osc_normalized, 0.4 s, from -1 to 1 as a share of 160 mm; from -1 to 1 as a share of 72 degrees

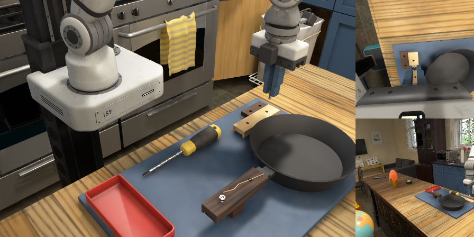R 567 142 98, 1 -1 -100, 100 -8 1, 10. Camera 895 -503 508, -57 59 -58, 72 70 0

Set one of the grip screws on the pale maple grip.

[-0.014, 0.033, -0.084, 0.000, 0.000, 0.000, 0.88]
